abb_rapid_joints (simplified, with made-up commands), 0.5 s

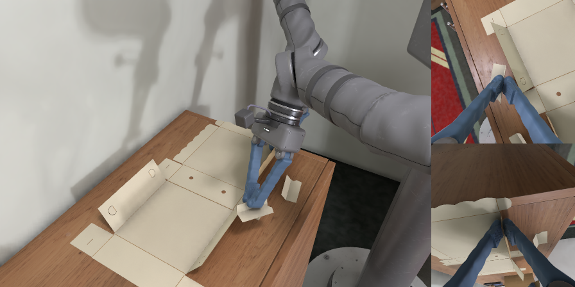R joints 90 47 -126 132 -156 53 -136, 414 -113 822, 32 35 -88, -74 68 0, 0. L joints 86 22 -102 104 99 -118 -42, 546 111 895, 36 33 -87, 27 -93 -24, 0. Camera 712 566 1426, -15 -76 -63, -98 20 0
T_ROB_R: MoveAbsJ [90.4,47.1,-125.7,131.5,-155.6,53.4,-135.9], v10, fine, tool0;
T_ROB_R: g_MoveTo 0.0;
T_ROB_L: MoveAbsJ [85.9,21.8,-101.7,104.4,99.3,-118.2,-42.4], v10, fine, tool0;
T_ROB_L: g_MoveTo 0.0;

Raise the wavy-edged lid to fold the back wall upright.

T_ROB_R: MoveAbsJ [89.1,49.7,-124.8,132.6,-155.9,54.0,-138.2], v30, fine, tool0;
T_ROB_R: g_MoveTo 0.3;
T_ROB_L: MoveAbsJ [81.2,19.5,-106.1,103.1,97.6,-116.9,-34.2], v150, fine, tool0;
